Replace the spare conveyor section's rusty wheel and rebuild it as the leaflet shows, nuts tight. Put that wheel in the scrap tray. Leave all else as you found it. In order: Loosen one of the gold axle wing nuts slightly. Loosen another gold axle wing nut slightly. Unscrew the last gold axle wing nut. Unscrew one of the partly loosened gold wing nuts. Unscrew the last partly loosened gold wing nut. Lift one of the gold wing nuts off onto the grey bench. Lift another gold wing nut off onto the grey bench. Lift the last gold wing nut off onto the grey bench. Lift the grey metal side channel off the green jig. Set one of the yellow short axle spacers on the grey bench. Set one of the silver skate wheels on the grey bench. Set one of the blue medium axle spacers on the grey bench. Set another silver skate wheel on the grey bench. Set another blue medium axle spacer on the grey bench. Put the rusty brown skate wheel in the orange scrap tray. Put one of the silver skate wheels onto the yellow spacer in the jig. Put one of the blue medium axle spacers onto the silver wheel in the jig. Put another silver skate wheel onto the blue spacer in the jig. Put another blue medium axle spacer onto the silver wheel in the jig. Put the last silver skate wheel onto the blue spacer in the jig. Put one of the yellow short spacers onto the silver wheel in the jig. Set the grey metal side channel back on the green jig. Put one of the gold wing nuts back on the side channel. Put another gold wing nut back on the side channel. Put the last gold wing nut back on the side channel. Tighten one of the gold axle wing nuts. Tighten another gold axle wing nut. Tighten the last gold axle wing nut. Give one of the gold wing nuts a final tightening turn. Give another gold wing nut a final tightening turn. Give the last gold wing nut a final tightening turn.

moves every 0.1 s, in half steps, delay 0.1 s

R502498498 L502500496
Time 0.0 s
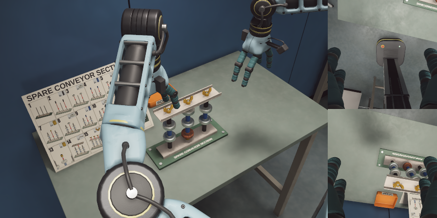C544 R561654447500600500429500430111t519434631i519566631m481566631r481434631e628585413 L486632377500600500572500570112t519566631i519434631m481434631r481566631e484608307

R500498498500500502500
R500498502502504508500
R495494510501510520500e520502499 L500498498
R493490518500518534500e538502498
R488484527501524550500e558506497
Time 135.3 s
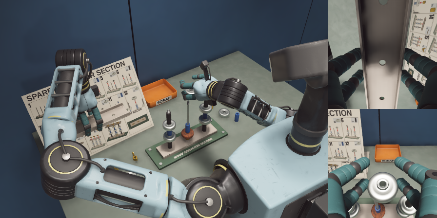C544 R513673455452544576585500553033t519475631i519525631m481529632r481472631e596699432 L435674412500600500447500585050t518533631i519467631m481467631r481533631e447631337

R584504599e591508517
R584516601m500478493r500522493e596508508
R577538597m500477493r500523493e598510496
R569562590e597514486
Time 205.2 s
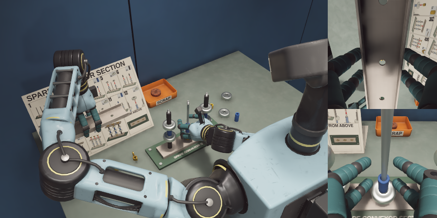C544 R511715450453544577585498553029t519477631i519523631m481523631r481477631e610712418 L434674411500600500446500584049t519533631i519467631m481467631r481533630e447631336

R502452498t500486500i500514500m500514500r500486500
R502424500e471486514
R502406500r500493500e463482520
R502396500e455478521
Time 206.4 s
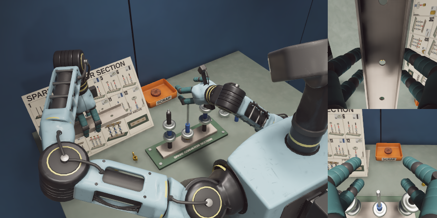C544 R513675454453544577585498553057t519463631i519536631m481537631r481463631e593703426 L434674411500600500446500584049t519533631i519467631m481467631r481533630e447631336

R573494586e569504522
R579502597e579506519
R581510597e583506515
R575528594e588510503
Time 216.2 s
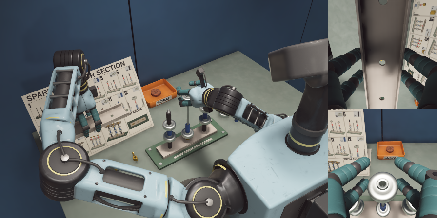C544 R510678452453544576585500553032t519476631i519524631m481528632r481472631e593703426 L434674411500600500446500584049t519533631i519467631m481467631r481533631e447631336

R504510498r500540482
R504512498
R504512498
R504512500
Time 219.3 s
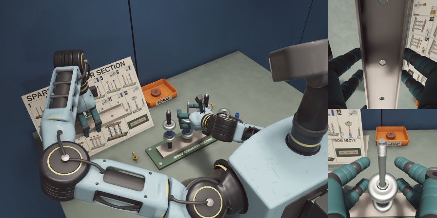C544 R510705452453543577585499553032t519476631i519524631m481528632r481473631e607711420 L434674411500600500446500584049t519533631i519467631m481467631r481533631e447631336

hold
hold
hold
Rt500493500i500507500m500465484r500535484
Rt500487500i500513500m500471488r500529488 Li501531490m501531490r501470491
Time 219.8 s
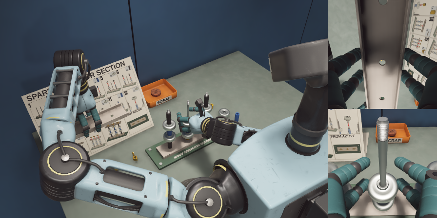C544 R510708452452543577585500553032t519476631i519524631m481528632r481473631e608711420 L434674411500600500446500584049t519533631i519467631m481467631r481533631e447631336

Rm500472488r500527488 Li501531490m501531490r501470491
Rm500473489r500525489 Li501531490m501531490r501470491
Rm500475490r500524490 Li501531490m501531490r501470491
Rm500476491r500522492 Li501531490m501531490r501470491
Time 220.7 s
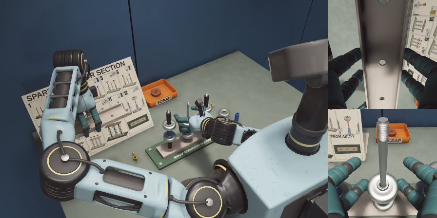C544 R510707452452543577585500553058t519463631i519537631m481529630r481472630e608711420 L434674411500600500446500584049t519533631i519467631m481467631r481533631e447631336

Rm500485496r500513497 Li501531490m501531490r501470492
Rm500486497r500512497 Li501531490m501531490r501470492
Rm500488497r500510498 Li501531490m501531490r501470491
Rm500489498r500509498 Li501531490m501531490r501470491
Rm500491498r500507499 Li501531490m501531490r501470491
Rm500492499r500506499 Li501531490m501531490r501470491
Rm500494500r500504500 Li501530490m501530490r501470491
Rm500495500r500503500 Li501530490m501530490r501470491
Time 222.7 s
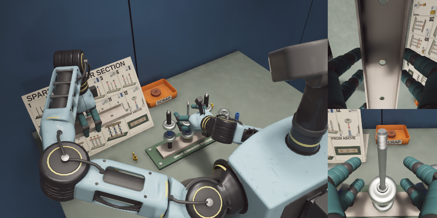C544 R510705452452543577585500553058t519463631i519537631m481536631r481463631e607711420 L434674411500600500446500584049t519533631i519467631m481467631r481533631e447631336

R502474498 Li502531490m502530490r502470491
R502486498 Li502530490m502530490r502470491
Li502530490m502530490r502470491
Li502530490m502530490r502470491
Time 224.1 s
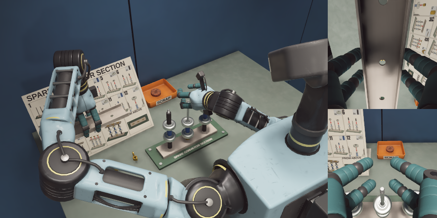C544 R511679453452543577585500553017t519482629i519516628m481515628r481485628e595704425 L434674411500600500446500584049t519533631i519467631m481467631r481533631e447631336

R557470559m500509503 Li502530490m502530490r502470491
R574486580 Li502530490m502530490r502470491
R585496591e579506523 Lt499481496i502531490m502530490r502470491
R587502593e585504521 Li502531490m502530490r502470491
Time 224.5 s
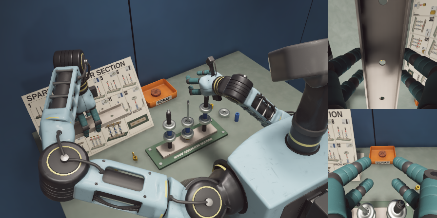C544 R520674463452543576585500553029t519477631i519523631m481522631r481478631e599703428 L434674411500600500446500584049t519533631i519467631m481467631r481533631e447631336

R585518583500500500500e592508509 Li502530490m502530490r502470491
R582536567e597512492 Lt500481496i502530490m502530490r502470491
R580562545e604520472 Li502531490m502531490r502470491
R575584524e609522454 Li502531490m502531490r502470491
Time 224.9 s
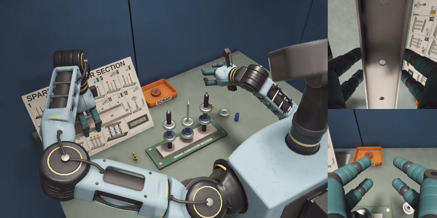C544 R534678478452543576585500553029t519477631i519523631m481523631r481477631e615705430 L434673411500600500446500584050t518533631i519467631m481467631r481533631e447631336

R574602510500502500500e612520440 Li502531490m502531490r502470491
R572610504e612512434 Li502531490m502531490r502470491
R572614502e608502432 Li502530490m502531490r502470491
R572614502e600492432 Li502530490m502531490r502470491
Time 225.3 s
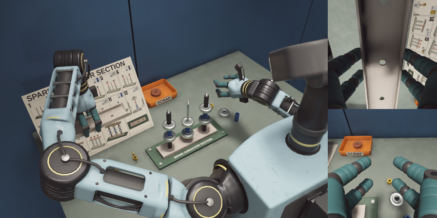C544 R547696480452543576585500553029t519477631i519523631m481523631r481477631e635708421 L434674411500600500446500584049t518533631i519467631m481467631r481533631e447631336

R572614502e590484435 Li502531490m502531490r502470491
R570610502 Li502531490m502531490r502470491
R560596501 Li502531490m502531490r502470491
R548576501 Li502530490m502531490r502470491
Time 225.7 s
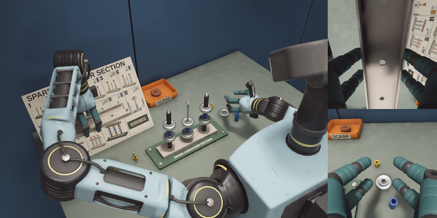C544 R559716481452543576585500553029t519477631i519523631m481523631r481477631e652706409 L435673411500600500446500584049t518533631i519467631m481467631r481533631e447631336

R528544500498500500500 Li502530490m502531490r502470491
R514520499 Li501530490m501531490r502470491
Li501531490m501531490r501470491
Li501531490m501531490r501470491
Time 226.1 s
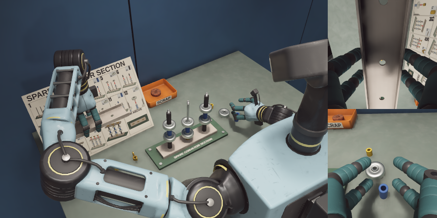C544 R563723481452544576585501553029t519477631i519523631m481523631r481477631e657705404 L435673411500600500446500584050t518533631i519467631m481467631r481533631e447631336

Li501531490m501531490r501470491
R502500498 Li501530490m501531490r501470491
R504516498 Li501530490m501531490r501470491
R504534498 Li501530490m501531490r501470491
R504544498 Li501531490m501531490r501470491
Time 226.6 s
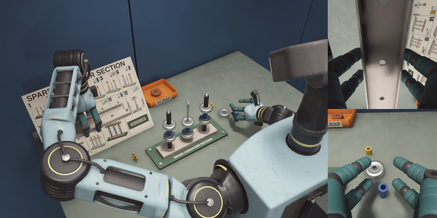C544 R563725481452544576585501553029t519477631i519523631m481523631r481477631e657705403 L435673411500600500446500584050t518533631i519467631m481467631r481533631e447631336

R502542498e491508487 Li501531490m501531490r501470491
R502528498e494504494 Li501531490m501531490r501470491
Re496502500 Li501530490m501531490r501470491
Li501530490m501531490r501470491
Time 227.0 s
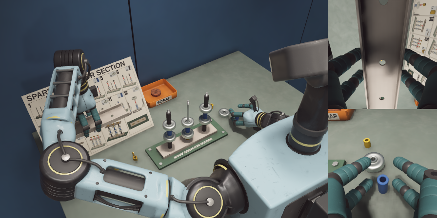C544 R563732481452544576585501553029t519477631i519523631m481523631r481477631e656706401 L434673411500600500446500584049t518533631i519467631m481467631r481533631e447631336

Li501530490m501531490r501470491
Li501531490m501531490r501470491
Rt500506500i500495500m500495500r500505500 Li501531490m501531490r501470491
hold
Rt500506500i500495500r500505500
Rt500506500i500495500m500495500r500505500
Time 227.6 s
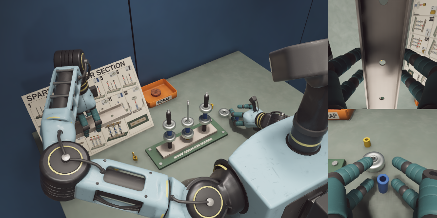C544 R563732481452544576585501553022t519481631i519520631m481520631r481480631e656706401 L434673411500600500446500584049t518533631i519467631m481467631r481533631e447631336

Rt500506500i500495500m500496500r500505500
Rt500506500i500495500m500496500r500505500
Rt500506500i500495500m500495500r500505500
Rt500506500i500495500m500501500r500501500
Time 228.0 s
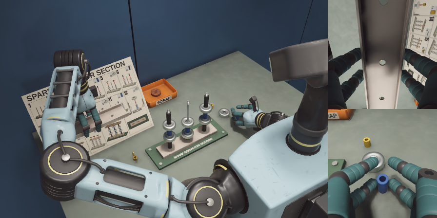C544 R563732481452544576585501553010t519488631i519515631m481516631r481485631e656706401 L434673411500600500446500584049t518533631i519467631m481467631r481533631e447631336

Rt500506500i500495500m500501500
Ri500495500r500500499
Ri500495500
Ri500498499m500498499r500503499
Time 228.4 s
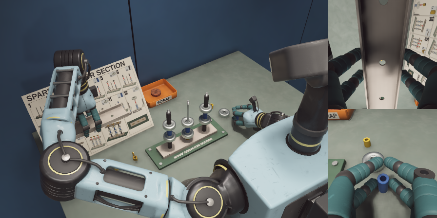C544 R563732481452544576585501553000t519495632i519509631m481517632r481485632e656706401 L434673411500600500446500584049t518533631i519467631m481467631r481533631e447631336

Rt500505498i500494497m500492498r500508498
hold
Rt500504498i500496498m500494498r500506498
Ri500496498
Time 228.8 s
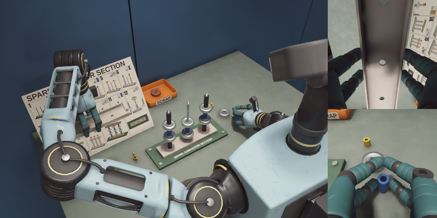C544 R563732481452544576585501553000t519495631i519508631m481516631r481487631e656706401 L434673411500600500446500584049t518533631i519467631m481467631r481533631e447631336

hold
R502496498
R502476498
R500452498
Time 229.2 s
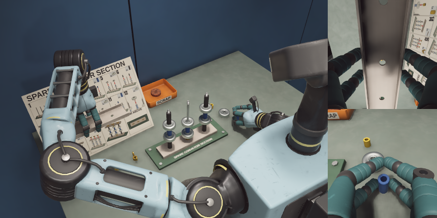C544 R563732481452544576585501553000t519496631i519509631m481516631r481487631e656706401 L434673411500600500446500584049t518533631i519467631m481467631r481533631e447631336

R488424493502500500500e498492530
R475408487t500502498i500496498e486498537
R457398478e465510544
R448392471t500502499e443518547
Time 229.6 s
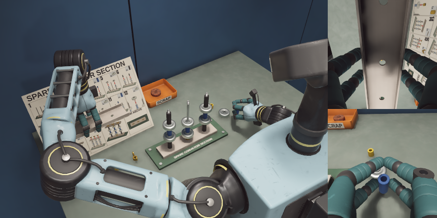C544 R561721480452544576585500553000t519496631i519509631m481516631r481487631e656705404 L435673411500600500446500584049t518533631i519467631m481467631r481533631e447631336

R442390469500500500500e425524552
R440390468e409522555
R440390468e396516558
R440390468e386508562
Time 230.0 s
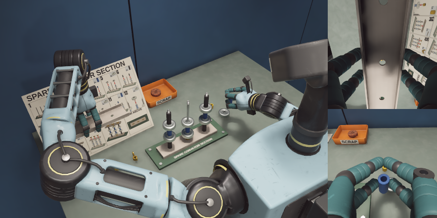C544 R551702475453544576585500553000t519495631i519508630m481516631r481487631e644709413 L434674411500600500446500584049t518533631i519467631m481467631r481533631e447631336

R440390468e376496563
R440390466e370484561
R438398466e373474555
R438410462
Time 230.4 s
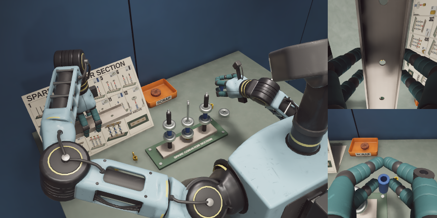C544 R540683470453544576585500553000t519495631i519508630m481516631r481487631e624709424 L434674411500600500446500584049t518533631i519467631m481467631r481533631e447631336

R430438456
R425464448t500502499
R415494437i500497499e418482493
R412512433e429488484
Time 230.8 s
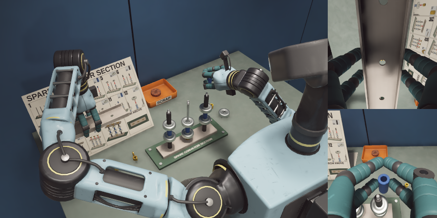C544 R527671463453544576585500553000t519495631i519508630m481516631r481487631e603704429 L434674411500600500446500584049t518533631i519467631m481467631r481533631e447631336

R421520439e441492481
R439518450e455496481
R466510470
R487504485
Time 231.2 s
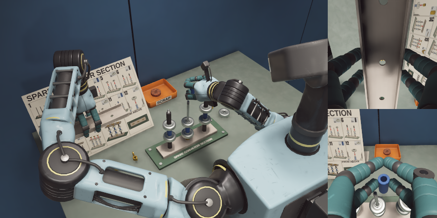C544 R513673452453544577585499552000t519495631i519508631m481516631r481487631e592702426 L434674411500600500446500584049t518533631i519467631m481467631r481533631e447631336

hold
hold
hold
hold
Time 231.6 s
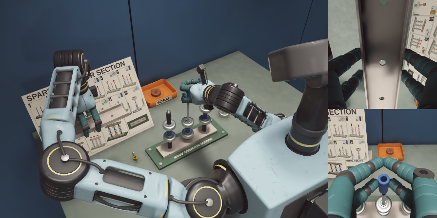C544 R511674451453544576585500553000t519495631i519508631m481516631r481487631e590702425 L435673411500600500446500584049t518533631i519467631m481467631r481533631e447631336

R504502500
R504506500
R504508500
R504508498
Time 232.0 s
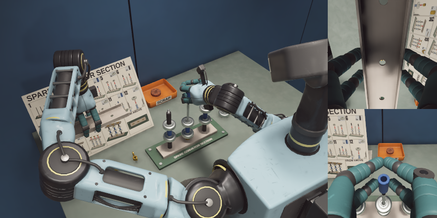C544 R511675451452544576585500553000t519495631i519508631m481516631r481487631e591702425 L434674411500600500446500584049t518533631i519467631m481467631r481533631e447631336

R504508498
R504510498
R504512498
R504512498
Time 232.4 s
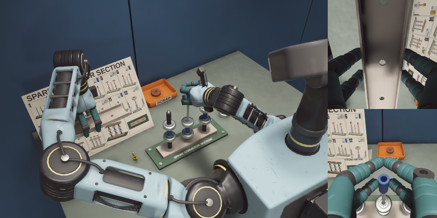C544 R511676451452544576585500553000t519495631i519508631m481516631r481487631e592703425 L434674411500600500446500584049t518533631i519467631m481467631r481533631e447631336

R504512498
R504510498
R504512500
R504512500
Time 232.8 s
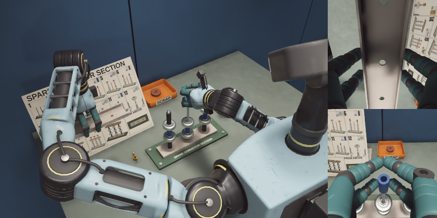C544 R511679451452544576585500553000t519495631i519508631m481516631r481487631e593704424 L434674411500600500446500584049t518533631i519467631m481467631r481533631e447631336

R504512500
R504510498
hold
hold
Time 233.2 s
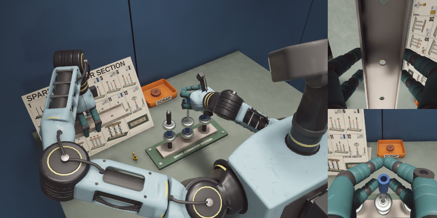C544 R511681451452544576585500553000t519495631i519508631m481516631r481487631e594705424 L434674411500600500446500584049t518533631i519467631m481467631r481533631e447631336

hold
R502518498
R504538498
R504558498e532516494
R504566498e539516492
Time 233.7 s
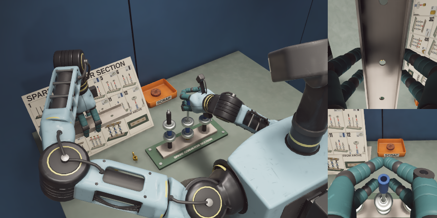C544 R511684451453544576585500553000t519495631i519508631m481516631r481487631e596706423 L434674411500600500446500584049t518533631i519467631m481467631r481533631e447631336

R504568500e537514492
R504564498
R504548498
R504532498
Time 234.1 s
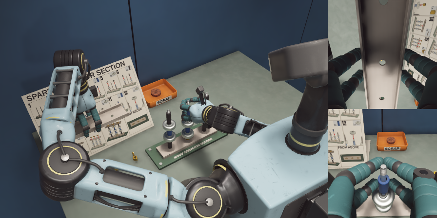C544 R511694451453544576585500553000t519495631i519508631m481516631r481487631e603709421 L434673411500600500446500584049t518533631i519467631m481467631r481533631e447631336

hold
hold
hold
hold
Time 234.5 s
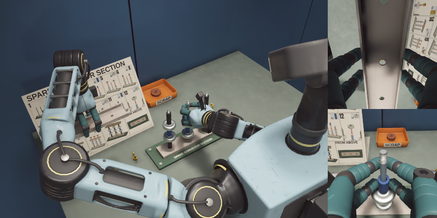C544 R511700451452544576585500553000t519495631i519508631m481516631r481487631e605710420 L434674411500600500446500584049t518533631i519467631m481467631r481533631e447631336

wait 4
Rt500500499i500499499m500496499r500503499
Rt500492500i500506500m500500499r500498499
Rt500483501i500513501m500505500r500492500
Rt500482501i500515501m500507500r500490500
Rt500488500
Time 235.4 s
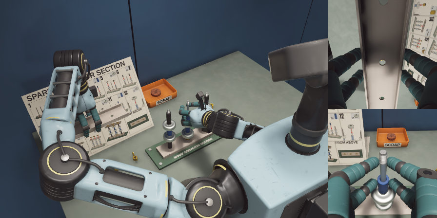C544 R511700451452544576585500553015t519484631i519515631m481518631r481483631e605710420 L434674411500600500446500584049t518533631i519467631m481467631r481533631e447631336

Ri500506500
hold
Ri500500499
Rt500501500i500499500
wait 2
R504474500t500487500i500513500m500512500r500488500
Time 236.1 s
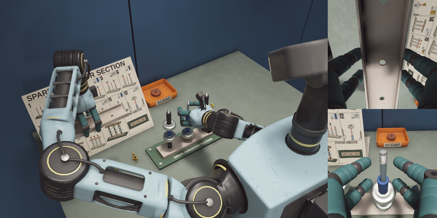C544 R511700451452544576585500553029t519477631i519523631m481523631r481477631e605710420 L434674411500600500446500584049t518533631i519467631m481467631r481533631e447631336

R504448500t500486500i500514500m500514500r500486500
R504418498e459478518
R504402498e449470523
R506398500e445466523
